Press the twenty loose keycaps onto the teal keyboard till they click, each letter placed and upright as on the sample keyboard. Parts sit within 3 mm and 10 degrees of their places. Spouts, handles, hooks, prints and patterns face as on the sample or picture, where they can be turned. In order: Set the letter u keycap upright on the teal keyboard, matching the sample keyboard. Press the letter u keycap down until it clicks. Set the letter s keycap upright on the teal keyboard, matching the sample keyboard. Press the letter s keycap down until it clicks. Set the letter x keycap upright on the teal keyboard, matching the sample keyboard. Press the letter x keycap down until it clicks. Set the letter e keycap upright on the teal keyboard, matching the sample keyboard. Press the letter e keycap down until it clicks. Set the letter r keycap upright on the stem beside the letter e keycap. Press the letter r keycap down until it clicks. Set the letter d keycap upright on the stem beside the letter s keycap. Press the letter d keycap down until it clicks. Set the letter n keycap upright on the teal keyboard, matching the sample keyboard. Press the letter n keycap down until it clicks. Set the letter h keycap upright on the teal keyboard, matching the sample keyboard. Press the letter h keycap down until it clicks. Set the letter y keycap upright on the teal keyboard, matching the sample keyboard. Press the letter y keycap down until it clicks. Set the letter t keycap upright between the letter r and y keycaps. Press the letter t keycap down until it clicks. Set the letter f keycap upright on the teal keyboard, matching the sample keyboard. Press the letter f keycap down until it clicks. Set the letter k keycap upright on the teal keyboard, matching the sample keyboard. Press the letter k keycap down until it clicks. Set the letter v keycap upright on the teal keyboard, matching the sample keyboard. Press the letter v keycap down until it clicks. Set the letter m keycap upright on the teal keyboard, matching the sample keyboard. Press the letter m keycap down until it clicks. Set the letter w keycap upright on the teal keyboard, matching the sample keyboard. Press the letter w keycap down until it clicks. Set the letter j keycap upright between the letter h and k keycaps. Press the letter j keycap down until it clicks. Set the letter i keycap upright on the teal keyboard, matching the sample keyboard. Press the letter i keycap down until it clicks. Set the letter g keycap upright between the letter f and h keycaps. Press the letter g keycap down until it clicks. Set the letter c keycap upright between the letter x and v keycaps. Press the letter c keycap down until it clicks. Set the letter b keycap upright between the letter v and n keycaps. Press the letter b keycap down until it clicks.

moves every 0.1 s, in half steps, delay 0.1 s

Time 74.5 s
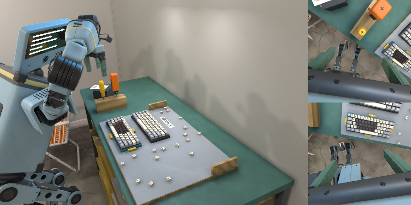C525 R429579502500600500573500432110e423555430 L407590569500600499573500432110e341561600

hold
B501498498
B502492494
B504484489
B505476485
B506471481
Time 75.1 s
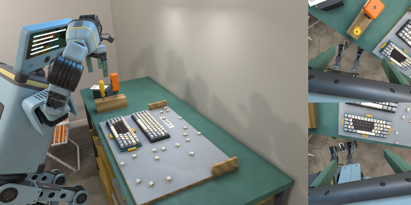C525 R433579497501600500572499430110e425555427 L412590565500600499572499430110e345561598

B507469479
B507470480
B507472481
B506477484
B504484489
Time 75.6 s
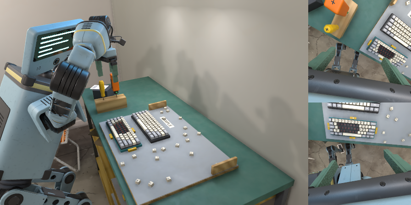C525 R447579480500600500566500425110e433555411 L431590549499600499566500425110e367561587

B502492495
hold
hold
hold
hold
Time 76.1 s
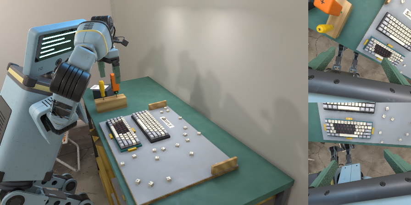C525 R449579477500600500565500424110e435555407 L434590547500600499565500424110e372561584

hold
hold
hold
R500498500 L500498500
R499492498e496490500 L499492498e505502502
R499480498e490476498 L499478498e511498504
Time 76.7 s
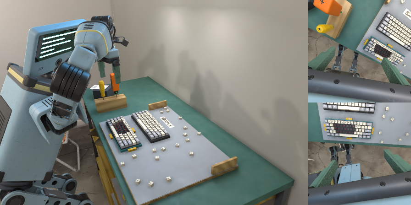C525 R449579477500600500565500424110e434554407 L434590546500600499565500424110e373561584

R497466499e488462497 L498466501e510488502
R498454501502500499500e488454499 L498454501502500499500e507476497
R498446501e487448501 L499446498e507470490
R499448498e487448501 L499446498e504466489
R499452498e489450500 L499450498e500464491
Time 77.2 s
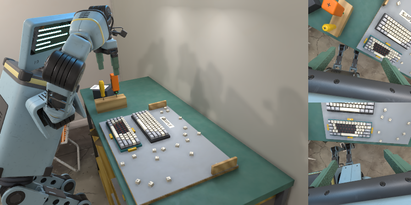C525 R448567477501600501565500424110e431542407 L434577546500600500565500424110e375555582

R500456500e491452500 L499456498e499464494
R499458498e490452498 L500458500e498464495
R499458498e492452497 L500458500501500497500e498462495
R499458498501500497500e492452497 L499458498e495462494
R498458501e490450498 L499458498e496460491
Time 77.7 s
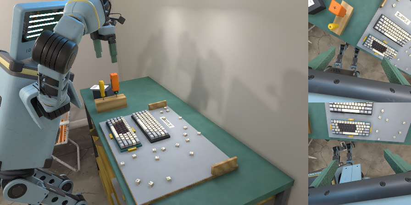C525 R448556476501600501565500424110e429531406 L434566546501600500565500424110e374546581

R498458501e490448498 L500458500e495460489
R500460500e490448498 L501460502e494460487
R503462501e491448500 L501462502e493462485
R503468503499500503500e494450501 L503470501499500503500e494466487
R503480503e496452500 L503482503e493472490
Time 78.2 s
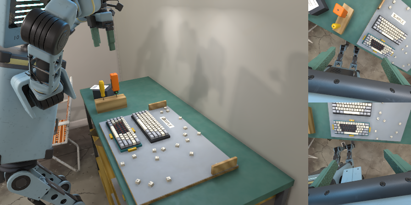C525 R448543476502600501565500424110e426514406 L434554546501600500565500424110e372533577

R506496504498500501500e501472502 L506498504
R506504504498500501500 L504508505498500501500
hold
hold
hold
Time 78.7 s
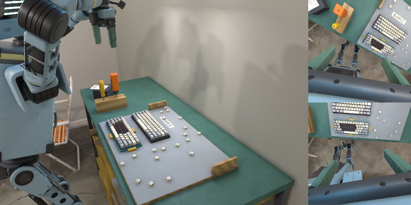C525 R449543477500600500565500424110e426511406 L435554547499600499565499424110e372533577

hold
R499498498
R505500496502502499500
R509502491504506500500
R515504485505510502500
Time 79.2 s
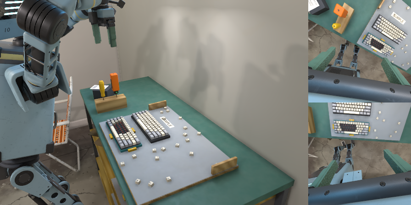C525 R449542477501600500565500424110e426511406 L434553547500600499565499424110e372532577

R521506479507512501500e502516479
R529510476508514503500e499520474
R533516472511516504500e504526470
R537520466511518504500e506534464
R538524463513520505500e508540464
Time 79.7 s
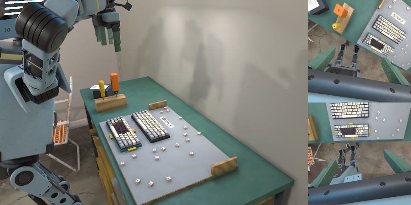C525 R456545471498600508555507417110e427517399 L434553547500600499565499424110e372532577

R543532463514522507500e510546463
R545538464515524509500e511550462
R544546465513522509500e515556465
R545556469514522511500e518562468
R543564474513522514500
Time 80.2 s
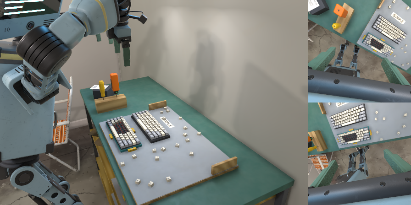C525 R468554461495597522536522409110e430530389 L434553546500600499565499424110e372532577

R540570482513520514500
R538580492511518515500
R534584502509516516500e531574491
R530588513507514516500e533580496
R525590526507510516500e536576506
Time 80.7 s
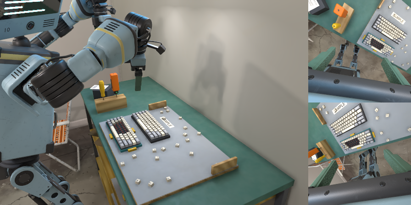C525 R479575456486593535514537408110e437550383 L434553546500600499565499424110e372532577

R517592538506508517500e540574517
R509588549503504516500e541570523
R502586558502500514500e544564530
R497582567499498512500e544562539
R495580572497496508500e543558547
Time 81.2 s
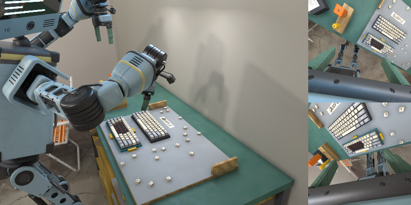C525 R483599467474588541502543410110e448569388 L434553546500600499565499424110e372532577

R500574574495494502500e546544558
R506576576490490498500e548542568 L500502500
R510566577488486492500e547534575
R508562576484486490500e542524580
R506554572485486487500e538514579
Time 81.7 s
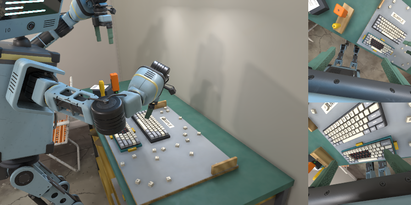C525 R484621487469589532509536407110e461583405 L434553546500600499565499424110e372532576

R504544568486484484500e533506577
R503538565486484482500e527502575
R505528559485486481500e522496573
R505524555487488480500e518492569
R507518550488488479500e514488561
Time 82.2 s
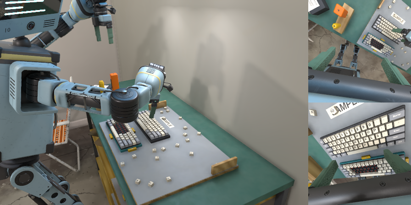C525 R486634507481597513527518406110e471584430 L434553546500600499565499424110e372532576

R507512541489488481500e511486554
R508506533490490483500e508486547
R508502527491492484500e505486540
R506502524494494487500e503490531
R504502518496496491500e502492523
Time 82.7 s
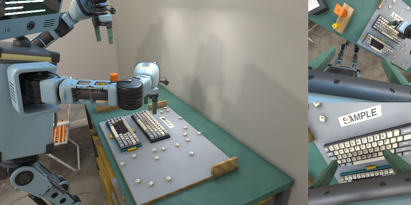C525 R487636517495600503538504407110e473581441 L434553546500600499565499424110e372532576

R503502512497496493500e500494515
hold
hold
hold
hold
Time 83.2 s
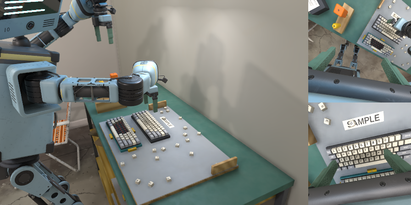C525 R488636519500600500540500409110e473579445 L434553546500600499565499424110e372532576

R511508506501496497460
R524520514502492495460
R538536522505486491460
R552546532508482490460
R559552535508478490460
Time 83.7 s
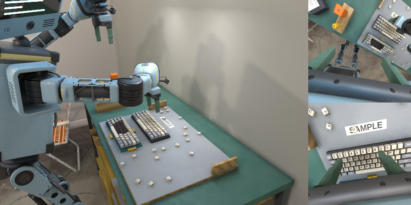C525 R493641522504600502546500411079e473581447 L434553546500600499565499424110e372532576

R559550535508478488463
R545538526507484490500
R530526517506490493500
R515512509505494496500
hold
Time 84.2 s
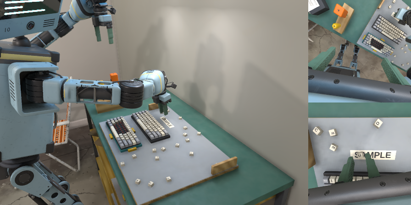C525 R506652529511599509559501420027e472587454 L434553546500600499565499424110e372532576

hold
R500500500
R500502500
R500510500500498500500
R500520500500494500500
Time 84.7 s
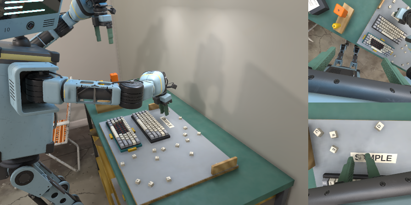C525 R507653530512599511561501420027e472587454 L434553546500600499565499424110e372532576

R500524500500490500500
R500522500500490500500e501502502
R502512499
hold
hold
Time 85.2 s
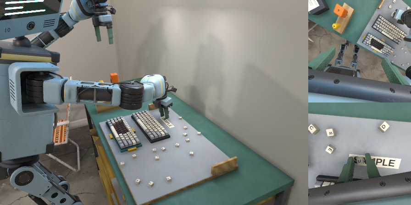C525 R507658529511599511565501424027e472589454 L434553546500600499565499424110e372532577

hold
R500502500500502500500
R500504500500504500500
hold
hold
hold
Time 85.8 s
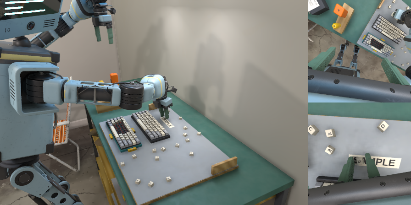C525 R507658529512599511564501423027e472589454 L434553546500600499565499424110e372532576

R500500500500500500482
hold
hold
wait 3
R500496500
R500488500
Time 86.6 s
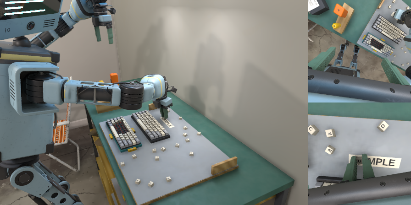C525 R507658529512599511564501423014e472589454 L434553546500600499565499424110e372532576

R493478494
R478468486500504500500
R458462471500508500500
R437460454500510500500
R418468440498514501500
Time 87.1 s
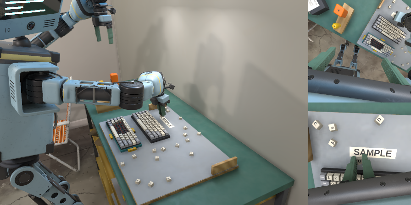C525 R502651526512599511562501421014e472586448 L434553546500600499565499424110e372532576

R402480428498518501500e493486422
R393494423500518500500e489488422
R390500422500518500500e486494425
R397508426499518503500e486502439
R410510435499516503500e487504451
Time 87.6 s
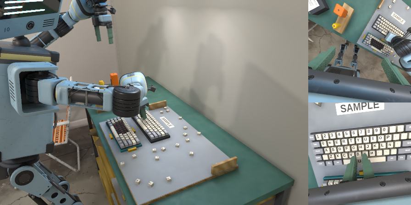C525 R473646506515599509548501412014e469583424 L434553546500600499565499424110e372532577

R426514448499514503500e488504464
R449514464500510500500
R471510480
R488506492
hold
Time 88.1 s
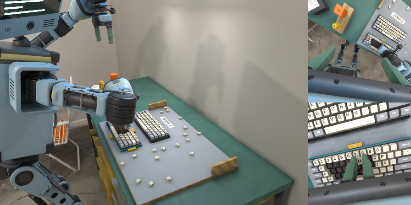C525 R458649496515599507540501408014e467584418 L434553546500600499565499424110e372532576

hold
R500500500
R500502500
R497506499
R497512499500498500500
R499518498
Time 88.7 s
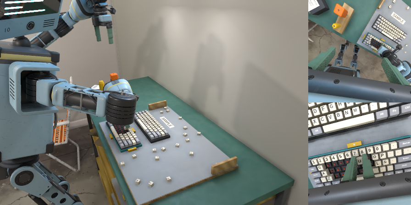C525 R457650496515599507540501408014e467584418 L434553546500600499565499424110e372532576

R500516500
R500508500
hold
hold
R500500500500500500514
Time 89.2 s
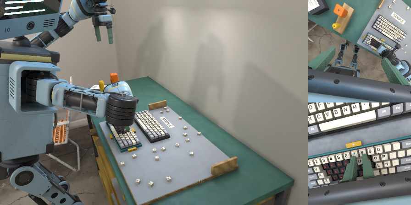C525 R457653496515599507541501409014e467585418 L434553546500600499565499424110e372532576

hold
hold
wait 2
R498494505501500502500
R496488511503500503500
R492490521509498505500
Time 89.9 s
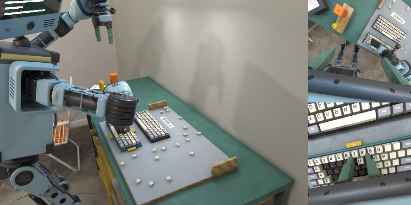C525 R457652496514599508541502409028e467585419 L434553546500600499565499424110e372532576

R488498527513498505500
R491512519
R496522506
R501530497501500502500
R500538496
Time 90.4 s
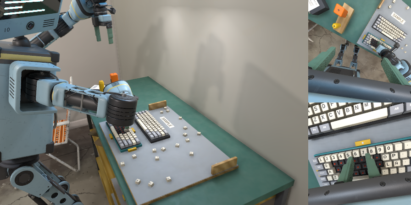C525 R455652501512598514541508409028e467586419 L434553546500600499565499424110e372532576

R500540496
hold
hold
R501538497
R501534497
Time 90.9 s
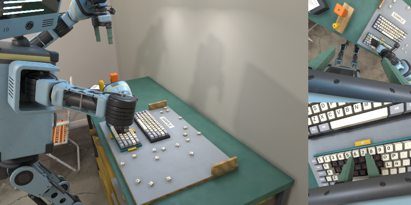C525 R455652500512598514541508409027e467586420 L434553546500600499565499424110e372532577

R500516500
R502498499502498504500
R511490495503486501500
R526486489502472499500
R543486479500452500500
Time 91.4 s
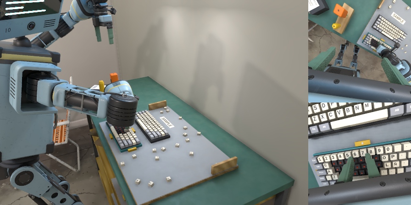C525 R457651500510598514548508412028e466585417 L435553546500600499565499424110e372532576

R556488473498434501500
R562494468498428501500e484476459
R563500465499426498500e485480467
R563500465499426498500
R561500466499424498500
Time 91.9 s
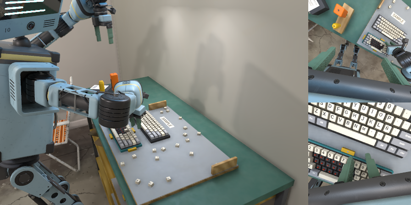C525 R473649491501598517590507456028e462580407 L434553546500600499565499424110e372532577

R561500466499424498500
R562502463499424498500
R563502461499424498500
R563502459501424497500
R564502458501422497500
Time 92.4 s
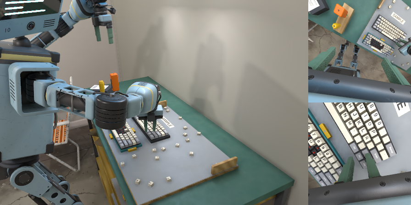C525 R488649482492599515598505518028e461580406 L434553546500600499565499424110e372532576

R566504457501420497500
R567506459502420499500e512498523
R569514458502420499500
R566520457504424498500
R550522464502440499500
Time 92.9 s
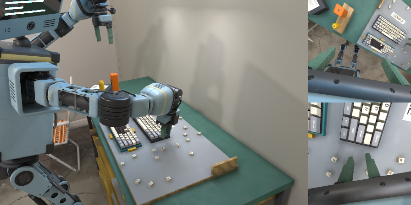C525 R507650470485599509561502580028e464580410 L434553546500600499565499424110e372532576

R534518478501460497500
R516510491499480498500
hold
R500500500
hold
